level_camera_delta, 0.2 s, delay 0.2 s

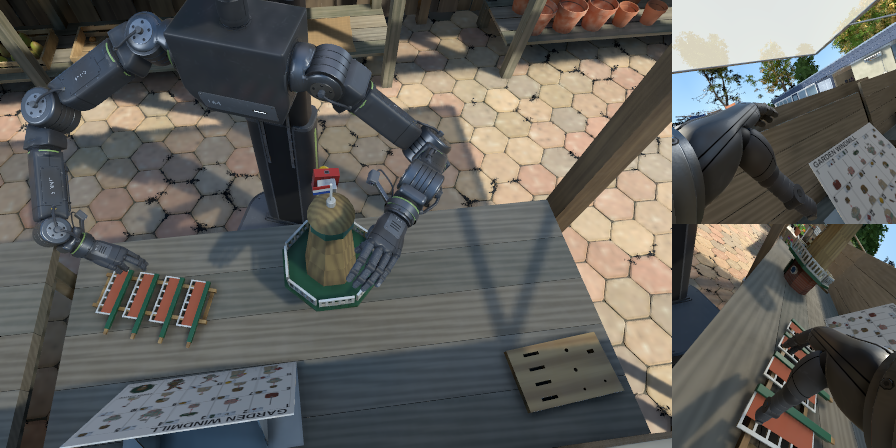R -557 1053 480, 6 100 -1, 99 -6 -15, 81, tips 13 -11 103, 20 89 104, 5 89 105, -9 34 55, -18 33 50. L 39 692 313, -59 66 -46, 13 64 76, 81, tips 13 24 95, 18 -103 96, 4 -104 97, -11 -104 94, -24 -101 75. Base. Camera 1123, 1 87 50, 100 -1 0

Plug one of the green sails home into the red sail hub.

R500500500t500501500i500500500m500500500r500500500l500500500 L500500501t500501499i500500500m500501500r500500500l500500500 B570482501
